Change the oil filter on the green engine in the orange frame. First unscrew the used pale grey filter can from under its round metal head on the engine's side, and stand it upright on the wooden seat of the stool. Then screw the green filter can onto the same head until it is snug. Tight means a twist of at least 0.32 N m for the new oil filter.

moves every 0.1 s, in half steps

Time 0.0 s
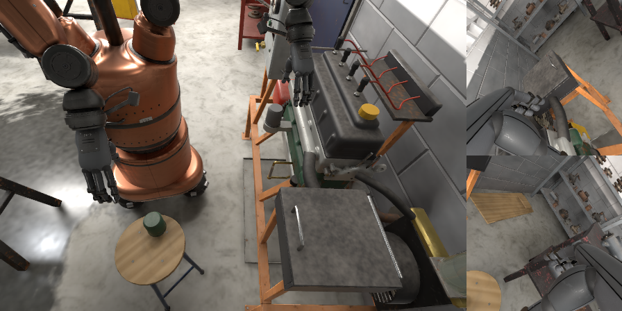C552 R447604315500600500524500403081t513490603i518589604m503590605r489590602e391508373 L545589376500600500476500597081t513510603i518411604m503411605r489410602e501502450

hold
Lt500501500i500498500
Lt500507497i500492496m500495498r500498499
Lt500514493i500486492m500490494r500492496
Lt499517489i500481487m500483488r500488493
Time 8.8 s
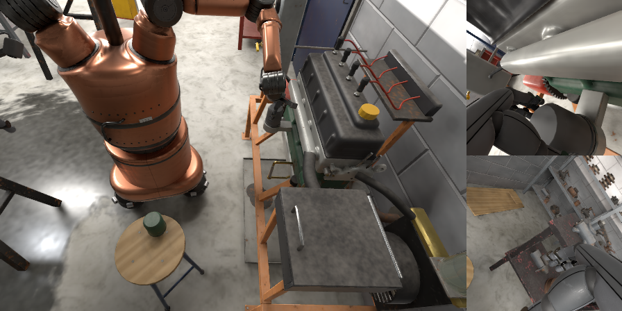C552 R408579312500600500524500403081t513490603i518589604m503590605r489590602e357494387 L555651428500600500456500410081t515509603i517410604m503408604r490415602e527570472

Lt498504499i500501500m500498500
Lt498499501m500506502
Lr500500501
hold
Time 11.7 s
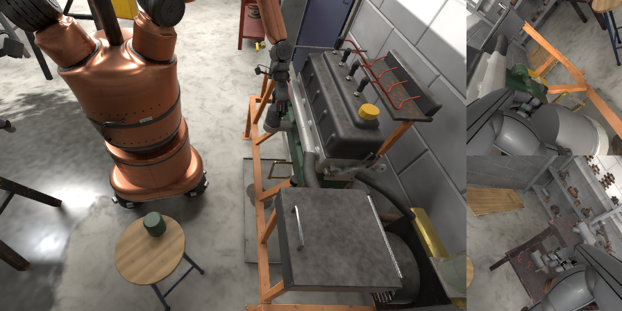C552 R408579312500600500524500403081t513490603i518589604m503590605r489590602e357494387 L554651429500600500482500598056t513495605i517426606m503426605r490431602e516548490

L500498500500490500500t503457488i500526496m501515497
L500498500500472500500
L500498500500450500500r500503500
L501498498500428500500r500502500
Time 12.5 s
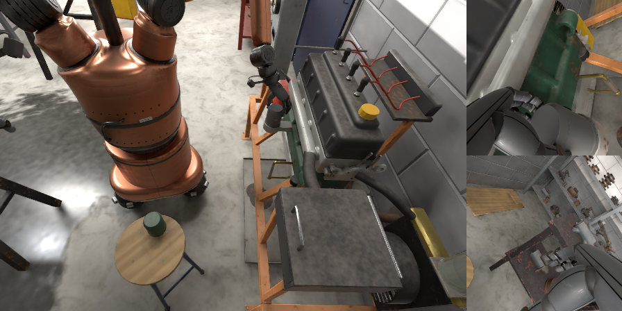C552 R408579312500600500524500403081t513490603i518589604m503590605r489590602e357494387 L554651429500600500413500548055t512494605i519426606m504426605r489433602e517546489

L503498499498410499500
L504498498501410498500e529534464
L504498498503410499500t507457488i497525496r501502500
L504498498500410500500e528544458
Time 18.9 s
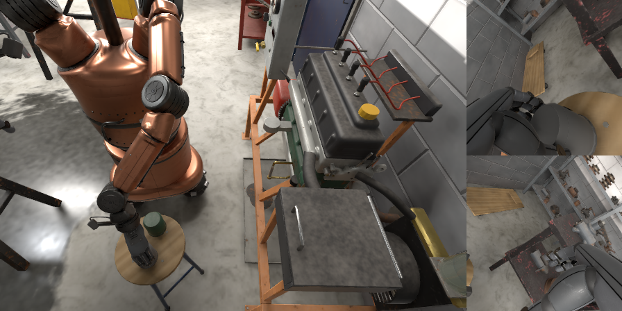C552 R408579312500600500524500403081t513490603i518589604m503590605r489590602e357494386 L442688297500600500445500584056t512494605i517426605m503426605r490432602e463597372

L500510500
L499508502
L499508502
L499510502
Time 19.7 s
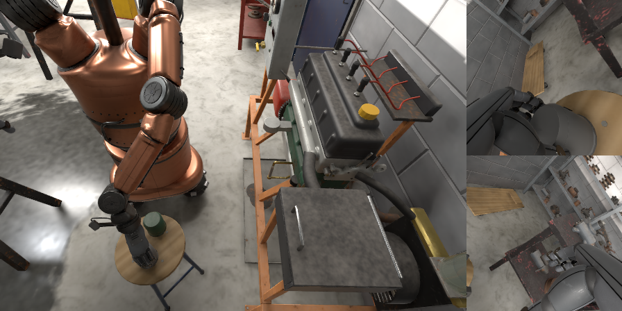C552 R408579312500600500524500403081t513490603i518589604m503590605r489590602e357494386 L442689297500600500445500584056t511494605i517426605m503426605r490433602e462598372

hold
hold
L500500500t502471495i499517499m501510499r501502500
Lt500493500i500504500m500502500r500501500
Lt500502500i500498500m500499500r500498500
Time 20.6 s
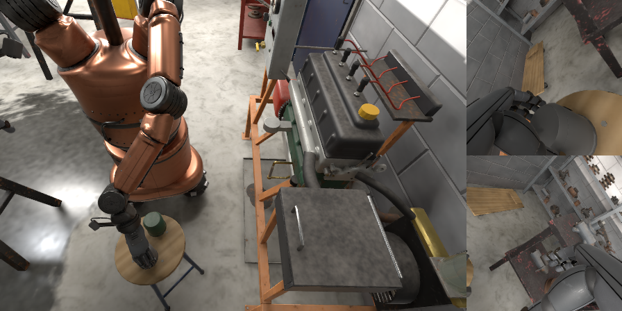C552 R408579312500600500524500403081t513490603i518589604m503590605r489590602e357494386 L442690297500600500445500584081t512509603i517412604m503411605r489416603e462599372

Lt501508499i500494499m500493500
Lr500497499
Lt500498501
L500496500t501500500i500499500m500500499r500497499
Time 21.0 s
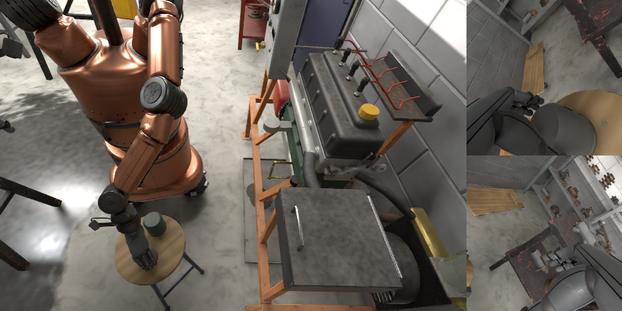C552 R408579312500600500524500403081t513490603i518589604m503590605r489590602e357494386 L442690297500600500445500584081t512512603i517410604m503409605r489410602e462599372

L500486500t500501499
L501472503t500504498i500496498m500496498r500495498
L501456506m500496498
L503450514t500504498i500494497m500496498r500496498
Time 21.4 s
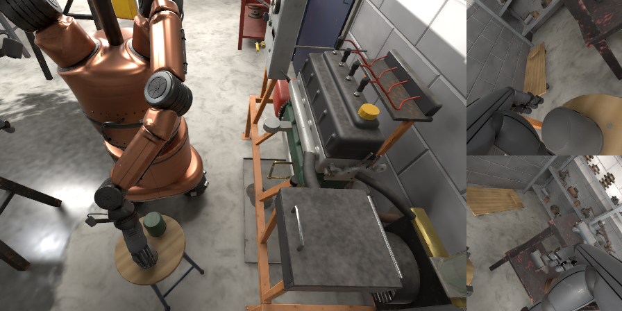C552 R408579312500600500524500403081t513490603i518589604m503590605r489590602e357494386 L442682298500600500445500584081t513515601i517409603m503406603r489405600e466594371

L502460540t500503498i501494496
L504476563i501495497m500498499r500498498
L506488574t500502499i500496497e554484512
L506496574i500496497m500499499r500498499e549492516
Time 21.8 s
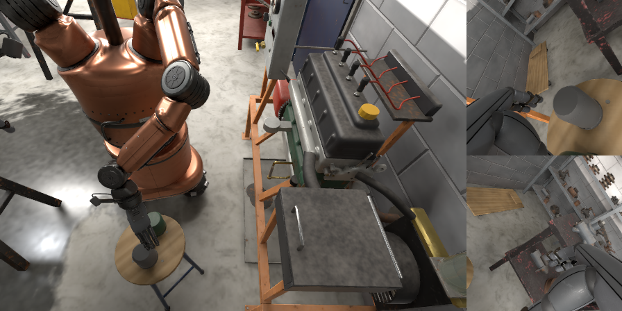C552 R408579312500600500524500403081t513490603i518589604m503590605r489590602e357494386 L443678312500600500445500584081t513518599i517407603m503403602r489403598e478587372

L503498567i500496497m500499499
L503498557i500496497
L503498543
L501498527
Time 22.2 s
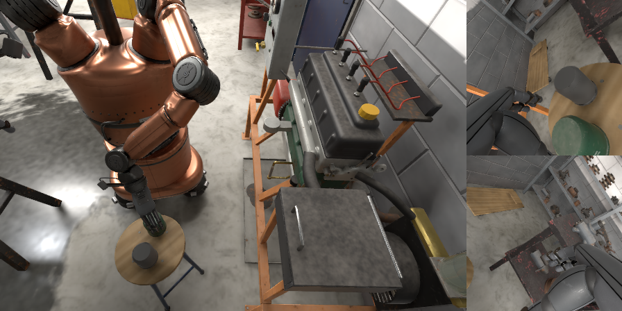C552 R408579312500600500524500403081t513490603i518589604m503590605r489590602e357494386 L443677322500600500445501584081t513518599i517406602m503403601r489402598e484585374

L501500513
hold
hold
L498510499t500499500i500499498m500502501r501502501
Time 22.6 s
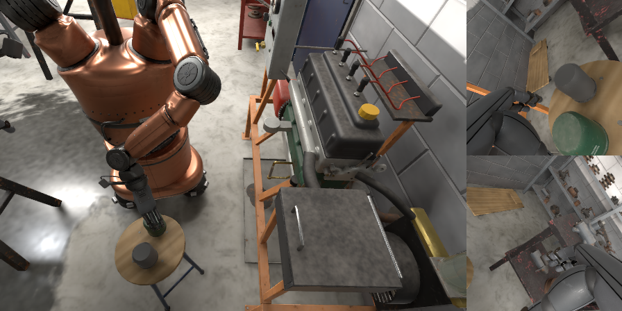C552 R408579312500600500524500403081t513490603i518589604m503590605r489590602e357494386 L444677324500600500445500584081t513518599i517406602m503403601r489402598e485585375

L499524497t500495503i500502501m500505503r501506503
L502540497t500496502m500503502
L502546497t500492502i500509503m500501500r500509503e488536507
L501540498t500496501i501507502m500504502r500504502e490534508
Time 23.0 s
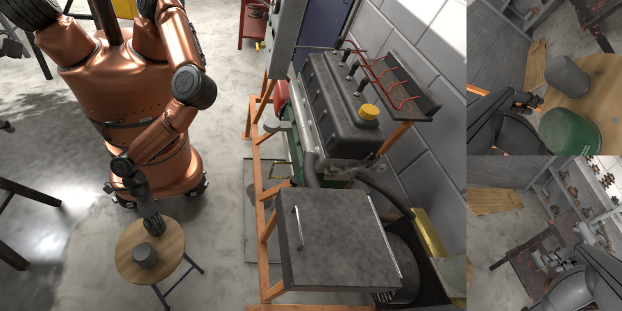C552 R408579312500600500524500403081t513490603i518589604m503590605r489590602e357494386 L444685323500600500445500584081t513513602i517410604m503406603r490408601e482591375

L501530498t500497502r500503501
L501514498t500495502m500506501r500504501
L500504500t500486503i500510502m500504501
Lt500499501i499500500m500503501
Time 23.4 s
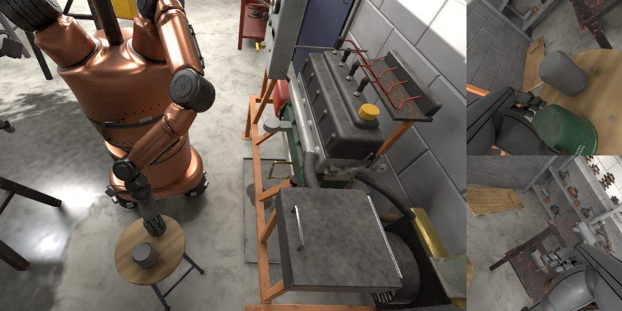C552 R408579312500600500524500403081t513490603i518589604m503590605r489590602e357494386 L444689323500600500445500584074t513503605i518420606m503412605r490414602e481594376

Lt500491500i500510500m500514501r500512500
Lt500490499i500508499m500513500
Lt500490499i500509499m500512500r500511500
Lt500505500i500499500m500512500r500511500
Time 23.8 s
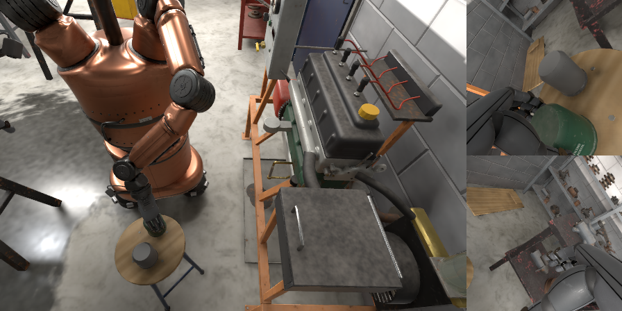C552 R408579312500600500524500403081t513490603i518589604m503590605r489590602e357494386 L444689323500600500445500584060t513498604i518426605m503425605r490427602e481594376

Lt500491500i500504500m500502500r500505500
Lt501471497i500513499m500504499
Lt503454490i499522497m500507498
Lt503455489i499524497m501512498r500505499
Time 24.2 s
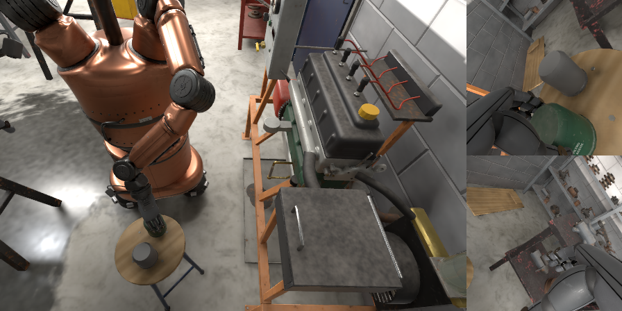C552 R408579312500600500524500403081t513490603i518589604m503590605r489590602e357494386 L444689323500600500445500584057t513494605i518426605m503424605r490429602e481594376

Lt503457488i499527496m501516498r500508499
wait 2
Lt502457488r501507499
hold
L500492500
L500478500500496500500
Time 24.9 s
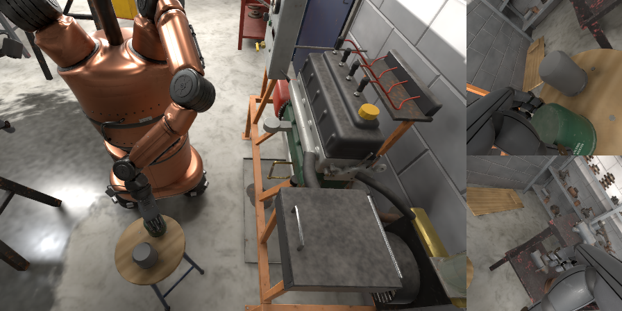C552 R408579312500600500524500403081t513490603i518589604m503590605r489590602e357494386 L444689323500600500445500584056t514495605i518427605m503425605r490431602e481594376

L504458505500488500500
L510440514500482500500
L529436529500474500500
L548450551500468500500e553474518
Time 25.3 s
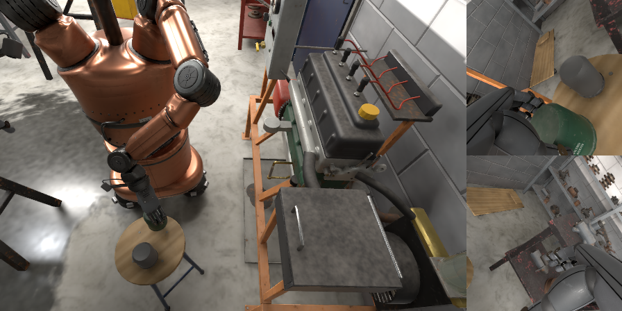C552 R408579312500600500524500403081t513490603i518589604m503590605r489590602e357494386 L447678326500600500435500576056t514495605i518427605m503425605r490431602e486586376

L563462568500464500500e561488531
L568470574500464500500
L568472574500464500500t501457488
L570474576500462500500
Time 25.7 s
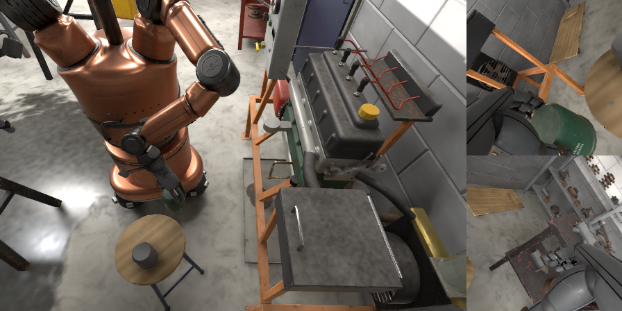C552 R408579312500600500524500403081t513490603i518589604m503590605r489590602e357494386 L462671342500600499416500555056t514495605i518427605m503425605r490431602e499583383

L570474576500462500500e558488546
L568474574503464499500e556488549
L570474576503464499500e554488556
L569474573500464500500
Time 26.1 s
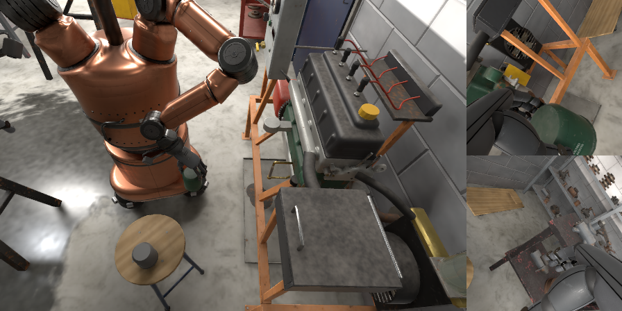C552 R408579312500600501524500403081t513490603i518589604m503590605r489590602e357494386 L475666357500600500405500533056t514495605i518427605m503425605r490431602e512580394

L570474576500462500500
L568474574501462498500
L570474576500464500500e545476573
L571474574500464500500t500457487e543472579
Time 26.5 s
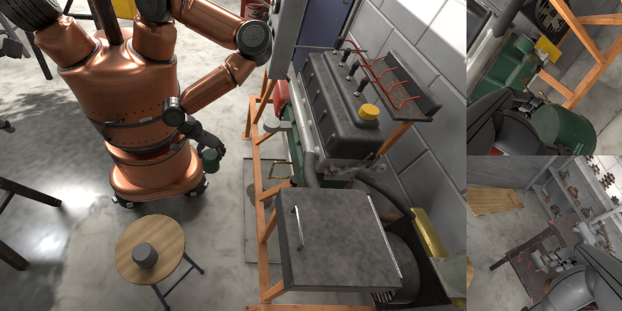C552 R408580312500600501524501403081t513490603i518589604m503590605r489590602e357494386 L493660375500600500400500501056t514495605i518427605m503425605r490431602e523575409

L570474576500464500500e536466579
L568474574500464500500e529464579
L568474574501462498500e526458580
L568474574500462500500e520454585
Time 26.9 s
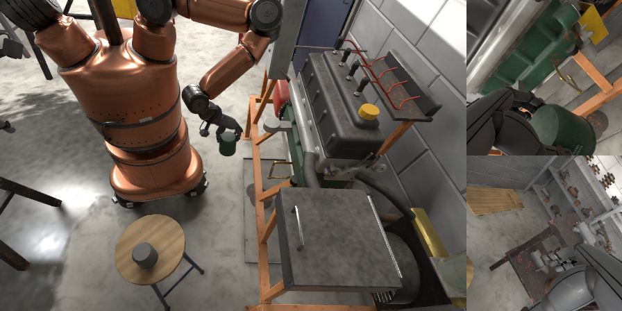C552 R408580312500600501524501403081t513490603i518589604m503590605r489590602e357494386 L508655392500600500404500472056t512495604i518428606m503425605r490431602e530566428

L569472573500464500500e513450585
L570472576502464501500e503452582
L570474576503464499500
L570474576501464498500
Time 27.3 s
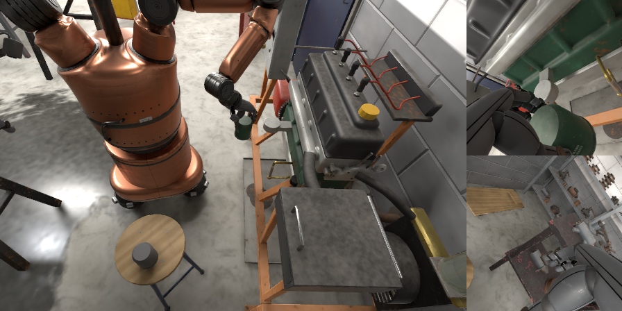C552 R408579312500600500524500403081t513490603i518589604m503590605r489590602e357494386 L522650407500600500413500450056t512495604i518428606m503425605r490431602e531555446

L570472576500462500500e487450573
L571472574500462500500t503456488
L570480564500464500500
L569488544501466498500
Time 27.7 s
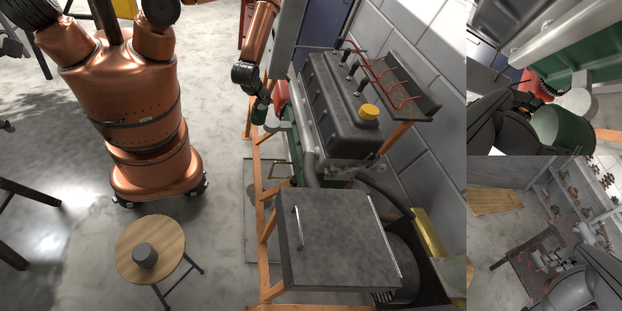C552 R408579312500600500524500403081t513490603i518589604m503590605r489590602e357494386 L539644425500600500434500425056t512495604i518428606m503425605r490431602e528545460

L569496527501466498500e498504513
L567504511500466500500e505524503
L553512504500474500500
L531520501501488498500
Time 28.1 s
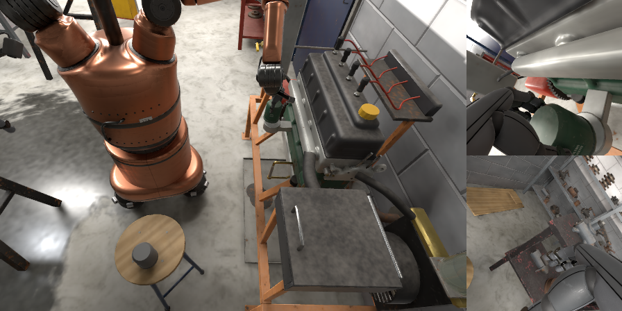C552 R408579312500600500524500403081t513490603i518589604m503590605r489590602e357494386 L552645428500600500452500412056t512495604i519428606m503425605r490431602e529548461

L514518500501496498500t504456488i498525495
L506508499
hold
hold
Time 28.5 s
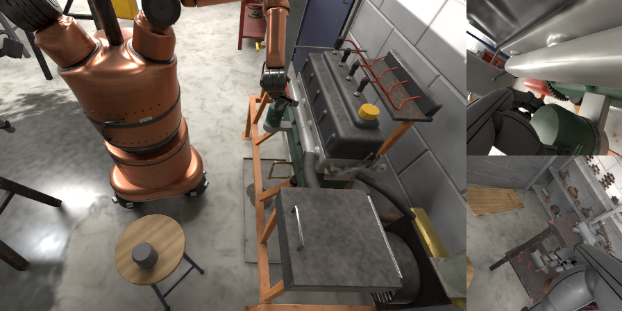C552 R408579312500600500524500403081t513490603i518589604m503590605r489590602e357494386 L555648428500600501455501411056t513495604i518428605m503426605r489431602e529551460

hold
hold
L497500501498500499500
L496504502498500496500
L497506505
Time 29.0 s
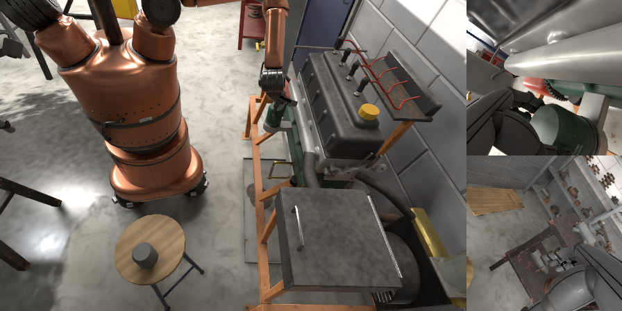C552 R408579312500600500524500403081t513490603i518589604m503590605r489590602e357494386 L555649429502600500455501411056t513495604i518428605m503426605r489431602e529551460

L498506503
L499508502
L498508499
L499508497
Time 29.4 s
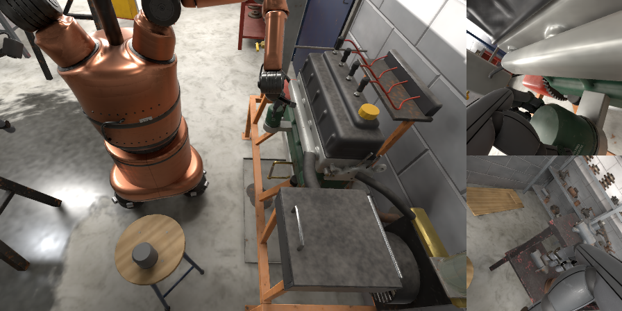C552 R408579312500600500524500403081t513490603i518589604m503590605r489590602e357494386 L555651429502600500455501411056t513495605i518427605m503425605r489431602e530552460

L500498500
hold
L498498499
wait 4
L498496499
L498492499
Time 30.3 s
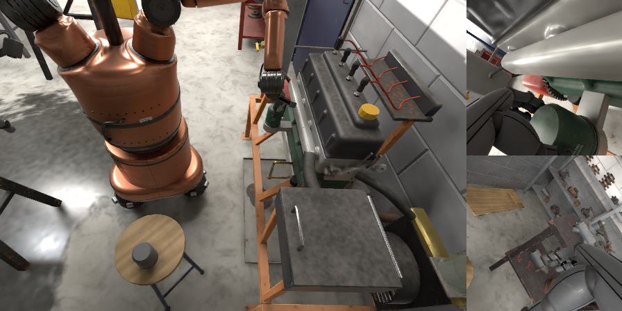C552 R408579312500600500524500403081t513490603i518589604m503590605r489590602e357494386 L555651429502600500455501411056t513495605i518427605m503425605r489431602e530552460

L499492502
L500496500
hold
L498494499
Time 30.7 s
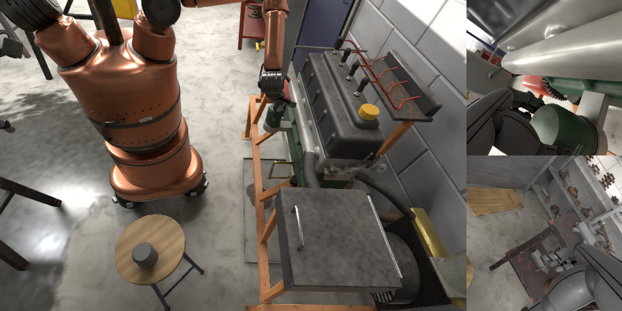C552 R408579312500600500524500403081t513490603i518589604m503590605r489590602e357494386 L555651429502600500455501411056t513495605i518428605m503426605r489431602e530552460

hold
hold
hold
hold
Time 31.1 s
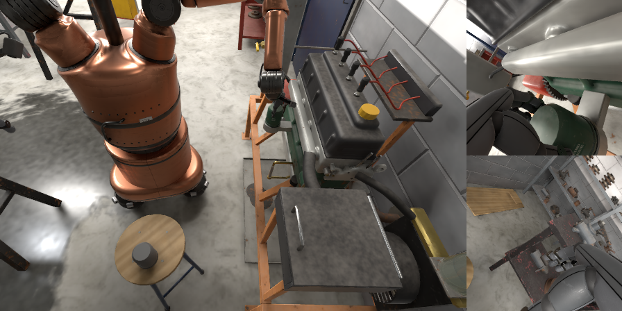C552 R408579312500600500524500403081t513490603i518589604m503590605r489590602e357494386 L555650429502600500455501411056t513495605i518428605m503426605r489431602e530552460

L500492500
L499490502
L499494504
L500498507
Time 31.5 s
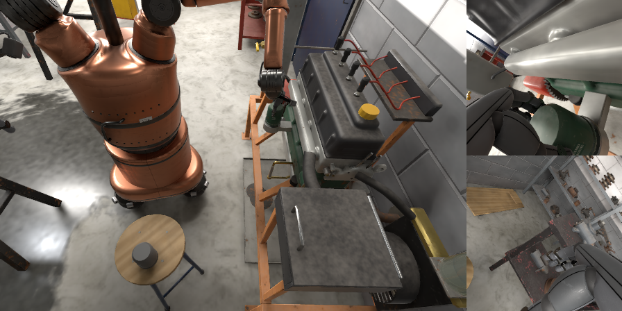C552 R408579312500600500524500403081t513490603i518589604m503590605r489590602e357494386 L555649429502600500455501411056t513495605i518428605m503426605r489431602e529551460

L501502506
L501506503
L500508500
L498508499
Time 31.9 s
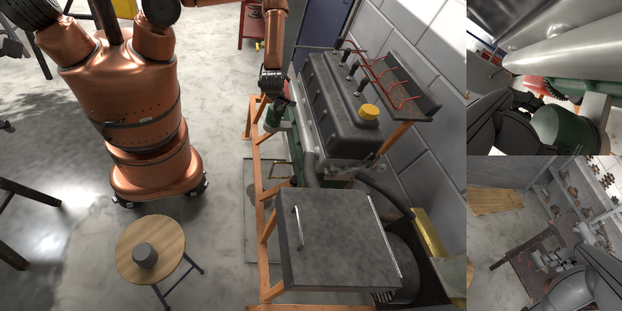C552 R408579312500600500524500403081t513490603i518589604m503590605r489590602e357494386 L555651430502600500455501411056t513495605i518428605m503426605r489431602e530552460

L498508499
L500498500
hold
L499498502
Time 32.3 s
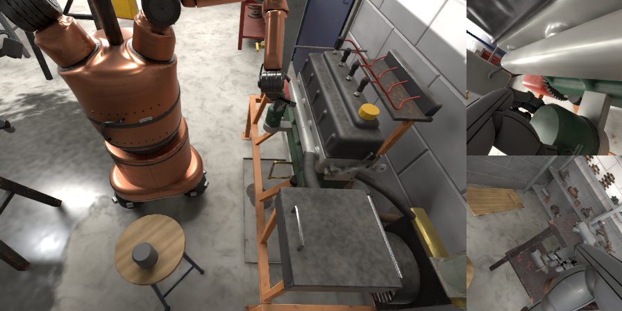C552 R408579312500600500524500403081t513490603i518589604m503590605r489590602e357494386 L555651430502600500455501411056t513495605i518428605m503426605r489431602e530552460

hold
hold
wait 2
L500496500
L499492497t501456488m502514497r502507500
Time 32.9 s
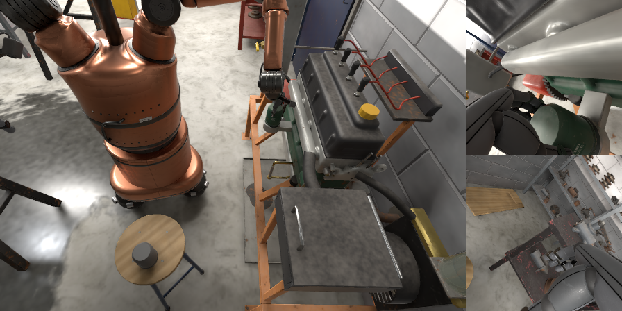C552 R408579312500600500524500403081t513490603i518589604m503590605r489590602e357494386 L555651430502600500455501411056t513495605i518428605m503426605r489431602e530552460

L499492497
L501494496
L501498498
L501502498
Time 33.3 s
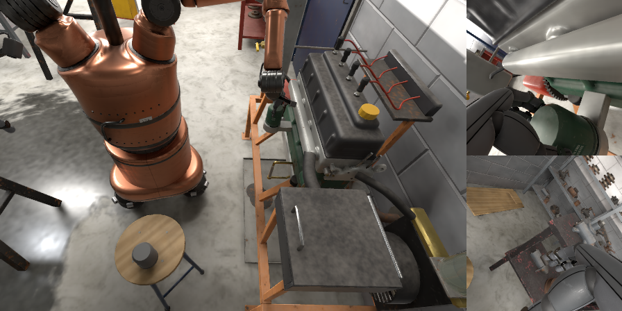C552 R408579312500600500524500403081t513490603i518589604m503590605r489590602e357494386 L555650429502600500455501411056t512496604i518428605m504426605r490431602e530551460

L500506500
L500508500
L500498500
hold
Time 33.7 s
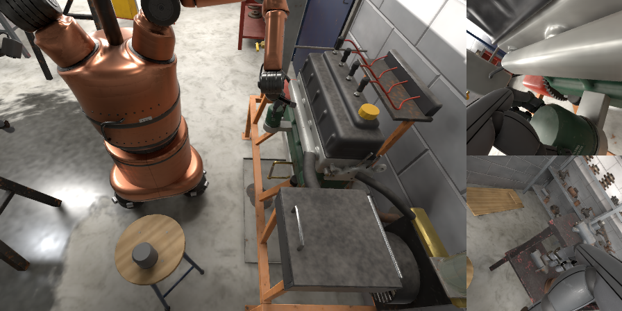C552 R408579312500600500524500403081t513490603i518589604m503590605r489590602e357494386 L555651429502600500455501411056t512496604i518428605m504426605r490431602e530552459

L500498500
hold
Lt503456488i498525496
hold
L500498500500506500500
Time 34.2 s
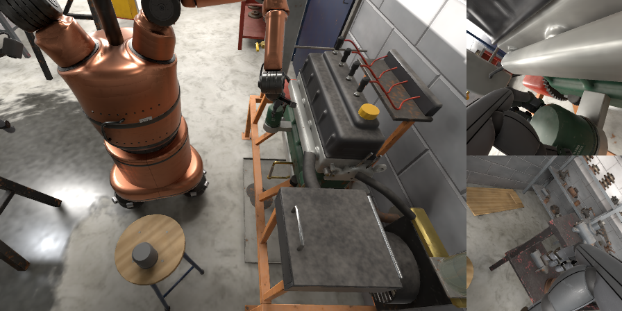C552 R408579312500600500524500403081t513490603i518589604m503590605r489590602e357494386 L555651429502600500455501411056t512496604i518428605m504426605r490431602e530552459

L500498500501518503500
L500498500499538504500
L502498501499562502500e491476521
L502498501500578500500
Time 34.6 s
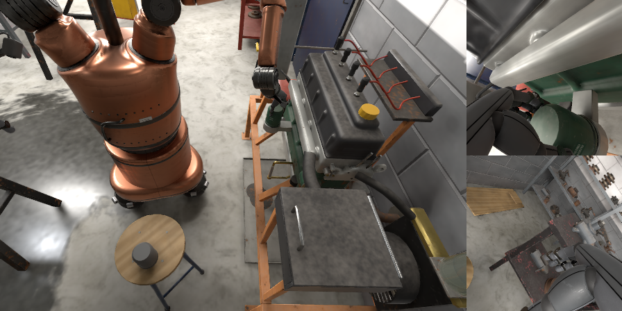C552 R408579312500600500524500403081t513490603i518589604m503590605r489590602e357494386 L555651429500600500426500433056t513496604i517428605m504426605r490431602e529548462

L501498503500588500500e484468535
L501498503500594500500
L501498503500594500500e477472545
L502498501499594502500
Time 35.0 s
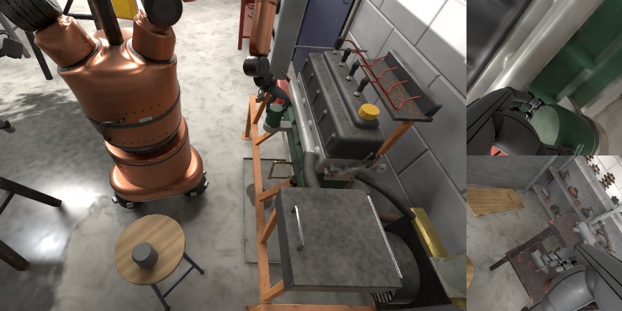C552 R408580312500600501524500403081t513490603i518589604m503590605r489590602e357494386 L554651429500600500400500496056t514496605i517428605m504426605r490432602e525542470

L503498502499594502500
L503500502500594500500e475492551
L502500501500596500500
L502500501499594502500m501513498r500504499
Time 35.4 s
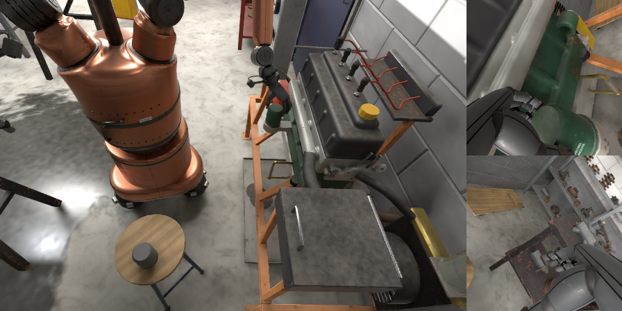C552 R408579312500600500524500403081t513490603i518589604m503590605r489590602e357494386 L554651429500600500423500563056t515496605i517428605m504426605r490432602e519539480

L501500498499594502500
L500500500500590500500
L502500501500580500500t500455488r501505500
L502502501500558500500t499474497i499514499m501507499r501503500e492544526
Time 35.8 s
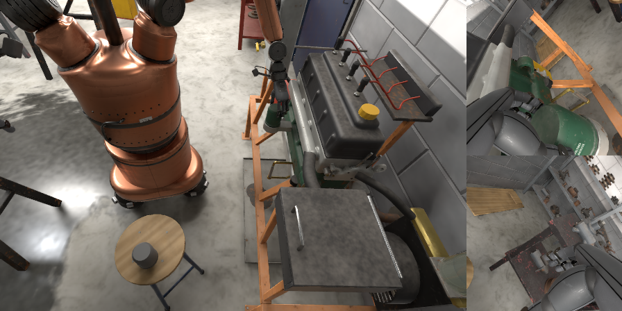C552 R408579312500600500524500403081t513490603i518589604m503590605r489590602e357494386 L554651429500600500470500595056t515496605i517428605m503426605r490432602e515549493

L502502501500528500500t500498500i500501500m500501500r500501500
Lt500502500i500498500m500498500r500498500
Lt500504499i500497500m500496500r500496500
Lt499510499i500492500m500491500r500489500
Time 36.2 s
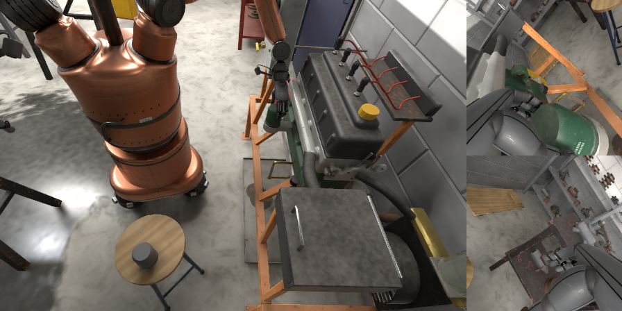C552 R408579312500600500524500403081t513490603i518589604m503590605r489590602e357494386 L554651429501600500482500598062t515499604i517425605m503424605r489430602e515552494

Lt498516497i500482497m500482498r500480500
Lt498510499i500487498m500489500r500484500
Lt498503500i500495500m500497501
Lt499498501m500502501
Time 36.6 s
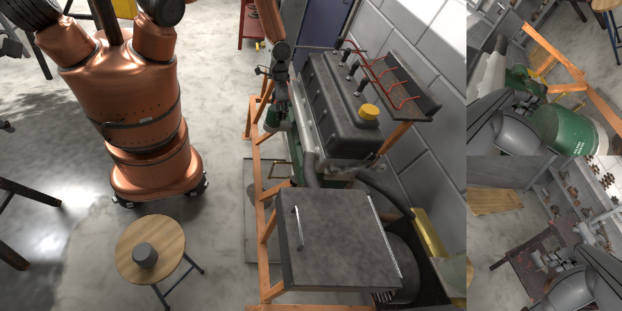C552 R408579312500600500524500403081t513490603i518589604m503590605r489590602e357494387 L554651429500600500482500598081t513511603i517410604m503411605r489411602e515552494

hold
hold
Lt500499500
L500498500500492500500
L500498500500478500500
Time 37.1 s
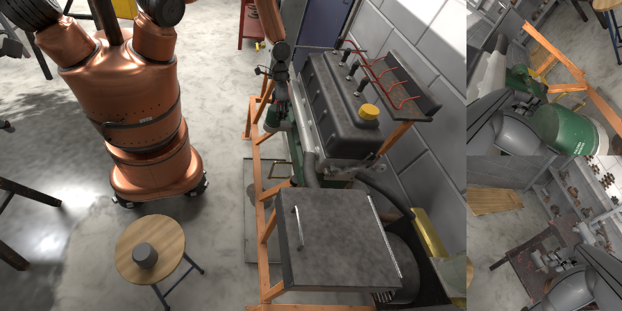C552 R408579312500600500524500403081t513490603i518589604m503590605r489590602e357494387 L554651429500600500481500598081t513509604i517412604m503412605r489411602e515551494

L498498499500458500500
L499498497500432500500
L499498497500416500500
L500498500500412500500
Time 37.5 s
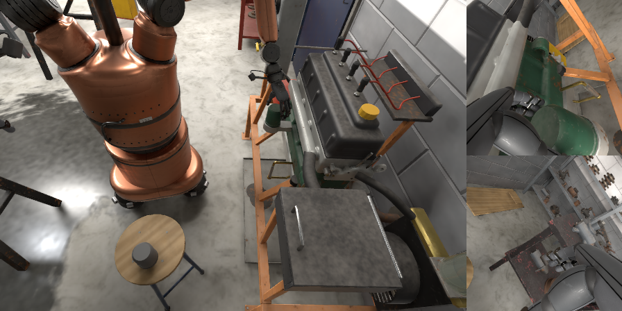C552 R408579312500600500524500403081t513490603i518589604m503590605r489590602e357494387 L554651429500600500437500578081t513509603i517412604m503412605r489411602e517542486

L499498502500410500500e523474441
L501498503501410498500
L503500502503410499500
L504500501503412499500e523512451
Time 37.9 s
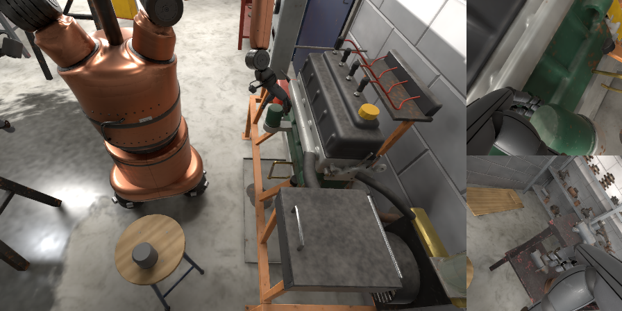C552 R408579312500600500524500403081t513490603i518589604m503590605r489590602e357494386 L553651429500600499404500529081t513509603i517412604m504413606r490411602e523538473

L506498502501410498500
L509498501500410500500e521524458
L507500500500412500500e519528465
L504500498500412500500
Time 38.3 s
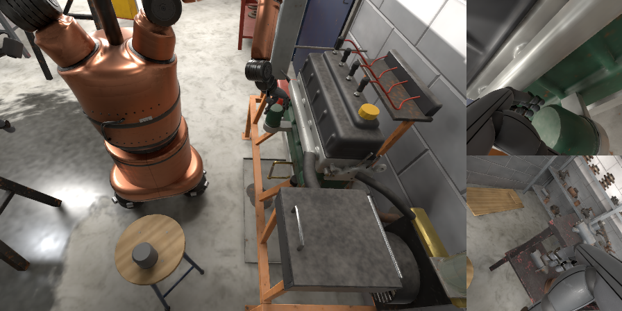C552 R408579312500600500524500403081t513490603i518589604m503590605r489590602e357494386 L555651429501600500411500454081t513509603i517412604m503412605r489411602e527544464

L501500498500412500500t500493501i500503501m500505500r500504500
L500500500500418500500e512534475
L498500499502438501500t500485501i500513501m500512500r500511500
L498500499501470503500t500487500m500512500r500511500
